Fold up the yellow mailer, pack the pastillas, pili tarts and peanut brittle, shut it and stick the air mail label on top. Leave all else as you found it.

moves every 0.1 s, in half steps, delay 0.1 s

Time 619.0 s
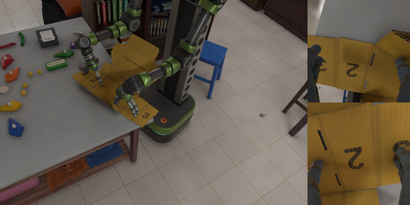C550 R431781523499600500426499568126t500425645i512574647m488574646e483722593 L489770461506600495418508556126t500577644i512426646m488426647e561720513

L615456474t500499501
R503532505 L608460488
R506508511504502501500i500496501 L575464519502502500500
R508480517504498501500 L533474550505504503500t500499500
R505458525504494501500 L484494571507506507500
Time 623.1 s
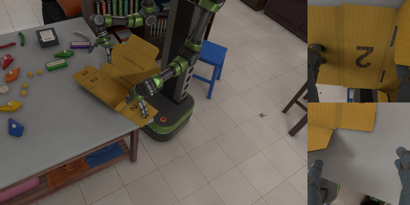C550 R436772564475596485411484543126t500425646i512573647m488573646e511726617 L498781470500600499423501563126t500576645i512426647m488426646e569723523

R511500494500508500500 L495532487501506496500m500505502 B496486513
R511500494 L498532488t500496502 B496487512
R511500494502506500500 L498532490501504496500 B496489510
R509502496 L499532494t500496502m500506502 B497492508
L502534498499502496500 B499495505
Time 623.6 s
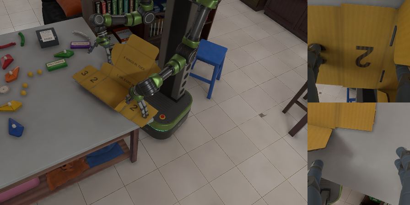C550 R436772564475596485411484543126t500425646i512573647m488573646e507725623 L498781470500600499423500563126t500575646i512425647m488425646e566722526

R505500495500502500500
L504534501
hold
Li500505501
Lt500495501
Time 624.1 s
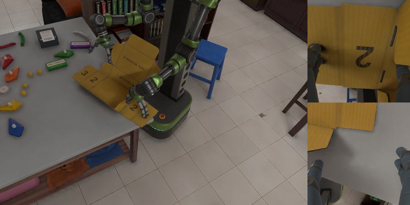C550 R436771564475596485411484544126t500425646i512573647m488573646e507725624 L498781469500600499423501563126t500576645i512426647m488426646e565722526

R498502498
Lt500494502i500504502
Lm500506503
hold
L504532501t500494503
R499502496
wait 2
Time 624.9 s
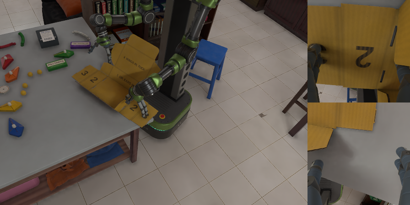C550 R436772564475596485411484544126t500425646i512573647m488573646e507725624 L498781469500600499423501563126t500576645i512426647m488426647e565722526

R477510466496504491500 L499502496500500500500t500493503
R454516434492508483500
R435520405491514475500 Lm500506502
R436516397494520473500
R463494401501526475500
R499472408510532480500 L503506504i500502501
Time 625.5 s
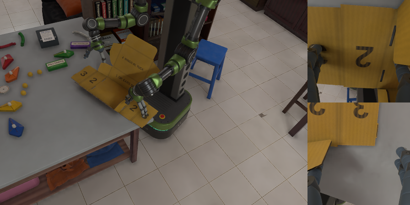C550 R429774552484597483413495549126t500425646i512573647m488573646e495726616 L498780469500600499422501563126t500574646i512427647m488428647e565722526

R543458420519530484500 Lm500504501
R574458425524528487500 Lm500503501
R595478435527520490500t500498499 Lt500496502i500501501
R601504444527514494500t500497498 Li500501500m500502500
R596530460526508497500t500496498 Li500501500m500501500
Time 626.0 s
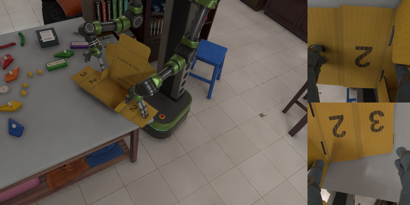C550 R437769536493600498424496564126t500427647i512573647m488573646e488725608 L498780469500600499422501563126t500574646i512427648m488428647e565722526

R583544475520504498500 Lt500497501
R557538488512502500500t500497499 Li500501500
R528520496 Li500499500m500500501
R480488502498502500500t500499500 Lt500497501
R437462509494502501500 Lt500498501m500499500
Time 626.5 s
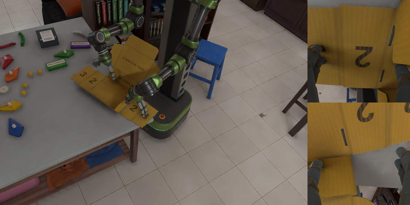C550 R449775532494599509425490566126t500423645i512573647m488573646e490725608 L498780469499600499422500563126t500574646i512427647m488428647e565722526

R404450522492502502500t500501500
R389452535t500502501
R381464539 Lt500499500m500499499
R378478531
R373492510t500501500 Li500500499
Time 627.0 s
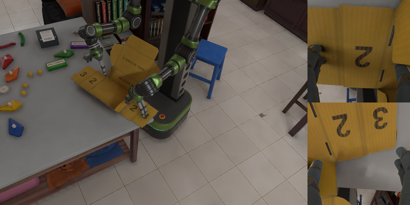C550 R431767536494600506426492567126t500424645i512573647m488573646e482724603 L498780469500600499422500563126t500574646i512426647m488427647e565722526

R369504488 Lm500498499
R368510472
R368512464 Lt500499500
R375512450 Lm500499500
R387512438
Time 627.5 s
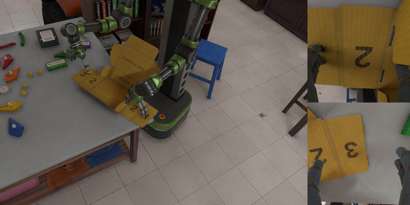C550 R406768533494600506426492567126t500425645i512573647m488573646e463716592 L498781469499600499422500563126t500574645i512426646m488426646e565722526

R404514420 Lt500500501
R426514407 Li500500501
R473512401
R515512405 Li500500501
R533508432
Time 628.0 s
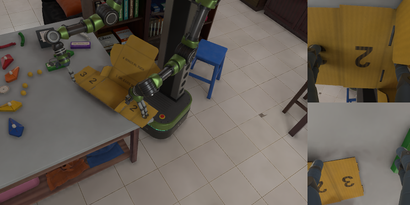C550 R391771519494600506426492567126t500425645i512573647m488573646e449704581 L498780469499600499422500563126t500575646i512426647m488425646e565722526

R528504459 Lt500500499
Rt500495498 Lm500501501
Rt500493498 Lt500501499
Rt500492497 Lt500502499m500502501
Li500503501m500503501
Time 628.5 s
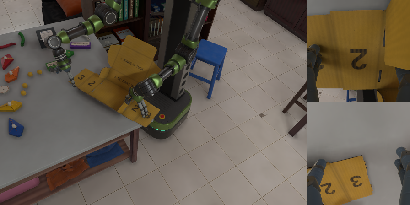C550 R394772511494600506426491567126t500429647i512573647m488573646e449702576 L498780469500600499422500563126t500574646i512424646m488424646e565722526

Rt500491496
R510500498500498500500t500490496 Lt500502500i500503501m500503501
R524496487500490500500t500490496 Li500503501m500503501
R541492479500480500500t500491496 Li500503500m500503501
R559490500500480500500t500492496 Li500503500m500503501
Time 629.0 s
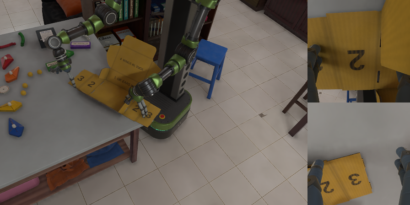C550 R396771509493600505424491565126t500425646i512573647m488573646e450702575 L498780469500600499422501563126t500576645i512426646m488425646e565722526

R576492529 Lm500503501
R595498544 Li500502501
R606504537t500497498 Lt500499500
R609508506t500500499
R605510472t500502500
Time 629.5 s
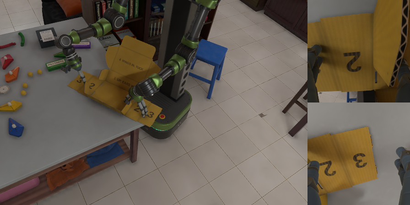C550 R412771513493600505420491560126t500419643i512573647m488573646e463713583 L498781469500600499422501563126t500576645i512427647m488426647e565722526

R590510441t500502501 Li500501501
R572512422t500502501 Lt500498501
R548516417t500502501
R528518419t500502501 Li500501500
R512514440 Lt500498501
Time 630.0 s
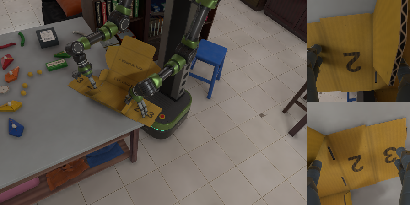C550 R425774501493600506420491560126t500424644i512573647m488573646e467712577 L498780469500600499423501563126t500576645i512427647m488426647e565722526

R504506471t500501501
R491482518
R478458560 Lt500497501i500500501
R453450589
R434454597t500505500i500496500m500495500
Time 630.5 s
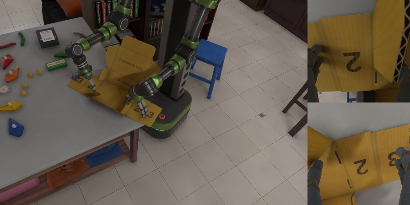C550 R423770503493600505420491560126t500425646i512573647m488574646e466712579 L498780469500600499423501563126t500576645i512426647m488426646e565722526

R429468592500498498500t500512500i500488500m500488500
R435482581499498496500t500512500i500488500m500488500
R451496567497496495500t500511500i500489500m500489500 Li500501499
R467506558496494493500t500511500i500489500m500489500
R478514550494494491500t500511500i500489500m500488500
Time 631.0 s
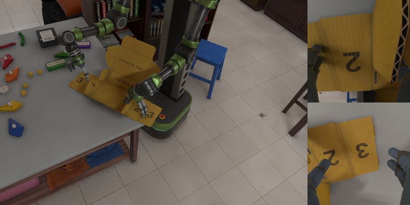C550 R412767517495600503419494559102t500440646i512559647m488558647e463714585 L498781469500600499423501563126t500575645i512426647m488426646e565722526

R485518546494492491500t500511500i500489500m500488500
R488520541494494489500t500511498i500489497m500488496 Lt500497502
R490522539494494489500t500511494i500489493m500488491 Li500500501
R492522530494494491500t500512488i500488487m500487485
R495524524494496493500t500511488i500491491m500493492
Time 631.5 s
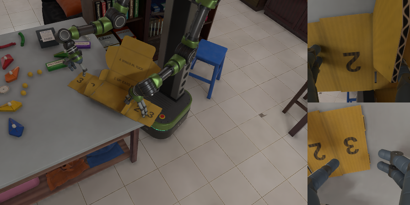C550 R409770525501600499417502555064t500458642i512540642m488538640e461714589 L498780469500600499423500563126t500575646i512426646m488426646e565722526

R497524515496498493500t500506498i500496499m500498500 Lt500497501
R498526511496500493500t500501497i500499497m500499497
R499526506497500495500t500502499i500499499m500498499 Lm500503502
R501528504495500495500t500511495i500493497m500493497
R502528502497500495500t500501498i500501500m500501500 Lt500497501i500501500
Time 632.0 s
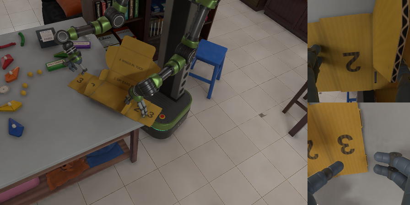C550 R408775528506600497416507554048t500467633i512533635m488531633e460714590 L498780469500600499423500563126t500575646i512426647m488426647e565722526

R504526499497500495500t500505498i500496498m500496498 Lm500503501
R504518499497500496500t500496498i500501497m500502498
R502510500
Li500501501
Ri500501499
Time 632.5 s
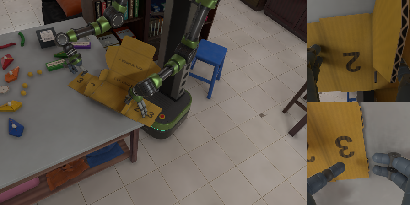C550 R409779527509599495416510554045t500469630i512530631m488530631e459714590 L498780469500600499423501563126t500575645i512426646m488426647e565722526

hold
hold
Li500502500
Lm500503500
R505498503
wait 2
R502498502
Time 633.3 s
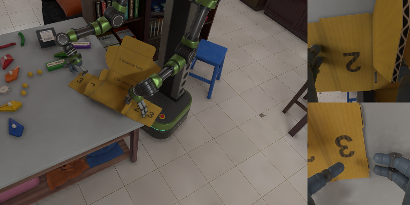C550 R409780528509599494416510554046t500468630i512531631m488531631e459714590 L498781469500600499423500563126t500575645i512426646m488427646e565722526

Lm500502501
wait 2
R491498459493498504500 L502494502i500501501
R483498418484496510500 L502484502
R473498381478494513500 L502482502
R472500367475494515500 Lm500500501
R472498363473494516500 Lt500501500i500499500m500498500
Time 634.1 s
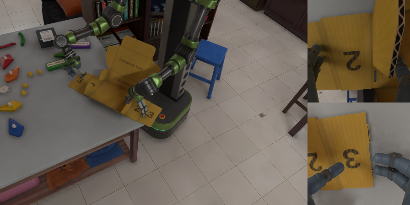C550 R407780519506599489415511552046t500468630i512531631m488531631e456711586 L498779469500600499423501563126t500573646i512427647m488428647e565722526

R474500366473496516500 Lt500502499
R484510393478496513500 Lt500502499
R496520429486498509500
R507522474
R514514507498500502500
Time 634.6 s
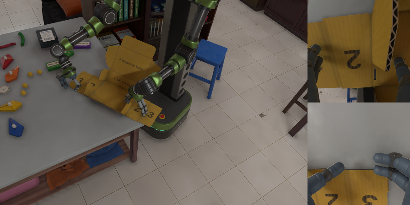C550 R402781495498597474413511548046t500468630i512531631m488531631e448699573 L498778469500600499423501563126t500575646i512426647m488426647e565722526

R514506530502502500500
R512500540505504497500
R509500545507506494500
R507500545509508494500
R505500546509510494500
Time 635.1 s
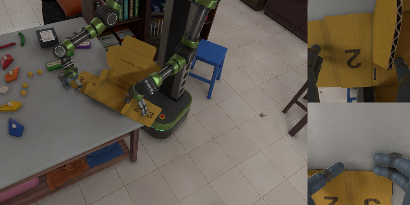C550 R404783499498597475413511549046t500468630i512531631m488531631e451703576 L498778469500600499423501563126t500575646i512426647m488426647e565722526

R505500546509510494500
R505500546509510494500
R507500545509510494500
R505500544509510494500
R507500542509510494500
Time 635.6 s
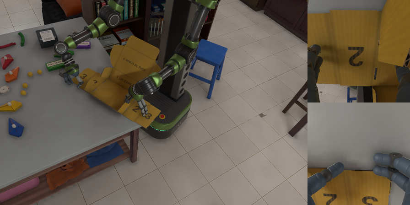C550 R405783508501598482418511556046t500468630i512531631m488531631e455709582 L498778469500600499423501563126t500575646i512426647m488426647e565722526

R505500532
hold
hold
R501498504502500500500
hold
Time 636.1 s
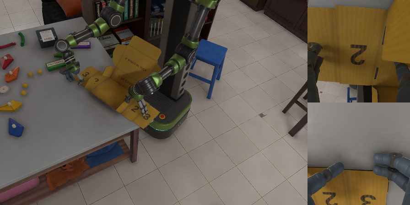C550 R405783513502599485420511559046t500468630i512531631m488531631e456710584 L498778469500600499423501563126t500575646i512426647m488426647e565722526

Rm500501500
hold
R502498502
L502498502
L505496503
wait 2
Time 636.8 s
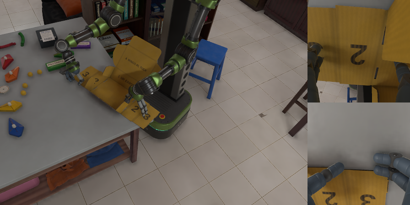C550 R405783513502599486420510559046t500468630i512531631m488532631e455710584 L498778469500600499423501563126t500575646i512426647m488426647e565722526

hold
hold
R492484512509502494500m500499500 L505510497500500498500
R490472529516504489500 L509522494
R508470558516504487500 L511536494499500496500
R535480589 L507540496
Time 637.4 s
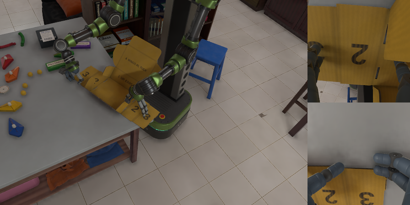C550 R405782514504599489420510560046t500468630i512531631m488531631e454709584 L499779469501600499423502563126t500575646i512426647m488426647e566722526

R560488612505502495500 L506534499
R567494617
R553496587 Li500501500
Lt500497502
R514500518
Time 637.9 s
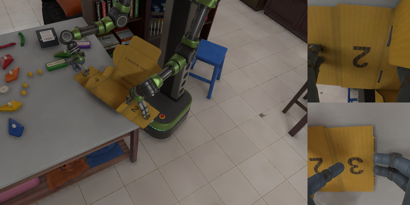C550 R413779533508599493422511561046t500468630i512531631m488531631e465718596 L499781468500600498423501563126t500577644i512425647m488426647e565722525

Lt500496502
R502500500502500500500
Lt500495502
R500502498 Li500502500m500501500
R500520498 Lt500495502
R500536498
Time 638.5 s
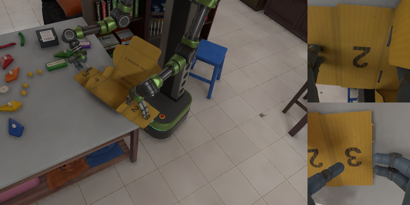C550 R415779535508599493422511562046t500468630i512531631m488531631e467719598 L499781468500600499423501563126t500577645i512425646m488425646e565722525

R505534495 Lt500494503
R512522489 Li500502501
R519510482
R523504481 Lt500493503i500503502m500502501
R521504483m500499500
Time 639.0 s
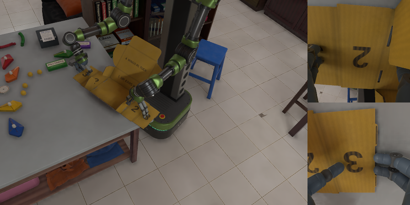C550 R416784534508599494422510562048t500468630i512533631m488533631e468719597 L499781468500600499423501563126t500577645i512425646m488425646e565722525

R518504486i500496500m500496500 Lt500493503
R512500489i500493499m500493499 Lm500503502
R511496492i500491499m500491499 Lt500493503i500504502
R509492492i500489498m500489498 Li500505502m500504502
R509486492i500488498m500488498
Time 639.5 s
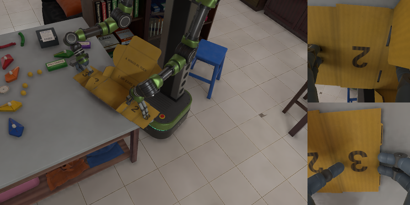C550 R417783533508600494422510562053t500468630i512538632m488538632e469720597 L499781468500600499423500564126t500576645i512424646m488424646e565722525

R509480492i500486497m500486497
R511476492i500486497m500485497 Lt500493502i500506502m500505502
R514472489i500485496m500485496
R518470486i500485496m500485496 Lm500506502
R521468483i500485495m500484495 Li500507503
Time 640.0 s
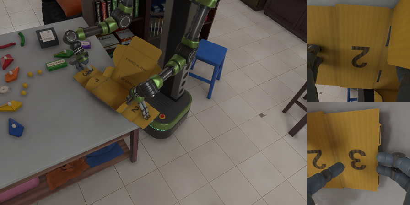C550 R417780533508600494422510562051t500468630i512536632m488536632e469720597 L499781468500600499423500564126t500575645i512424646m488424646e565722525

R525466481i500484495 Li500508503m500507503
R528466478i500484495m500484495 Lt500494503
R534466475 Li500509504m500508504
R539468470i500485496m500485496 Li500509504m500509503
R544474466 Li500510504
